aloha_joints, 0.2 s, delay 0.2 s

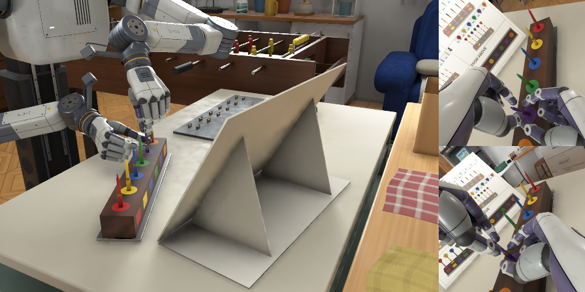R joints -13 17 -42 122 -60 -51 145, 450 -54 73, 77 58 -27, 60 -80 -1, 8, tips 16 30 125, 15 63 125, 7 43 74, -10 40 66, -21 39 59. L joints 65 19 -83 117 32 -88 72, 456 -51 109, 1 0 -100, -94 34 -1, 5, tips 15 -33 124, 15 -61 125, 7 -43 75, -10 -40 66, -21 -39 59. Torso joints 656. Base. Camera 1149 -628 448, -58 71 -40, 77 63 0
[1.133, 0.332, -1.445, 2.037, 0.564, -1.536, 1.258, 0.05, 0.015, -0.033, 0.124, 0.015, -0.061, 0.125, 0.007, -0.043, 0.075, -0.010, -0.040, 0.066, -0.021, -0.039, 0.059, -0.229, 0.295, -0.732, 2.125, -1.054, -0.899, 2.535, 0.09, 0.016, 0.030, 0.125, 0.015, 0.063, 0.125, 0.007, 0.043, 0.074, -0.010, 0.040, 0.066, -0.021, 0.039, 0.059, 0.656, 0.000, 0.000, 0.000]

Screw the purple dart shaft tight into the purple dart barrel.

[1.133, 0.332, -1.445, 2.037, 0.564, -1.536, 1.258, 0.05, 0.015, -0.032, 0.124, 0.016, -0.061, 0.126, 0.007, -0.043, 0.075, -0.010, -0.041, 0.066, -0.021, -0.039, 0.059, -0.229, 0.295, -0.732, 2.125, -1.055, -0.899, 2.535, 0.00, 0.015, 0.036, 0.125, 0.016, 0.058, 0.125, 0.007, 0.043, 0.074, -0.010, 0.040, 0.066, -0.021, 0.039, 0.060, 0.656, 0.000, 0.000, 0.000]
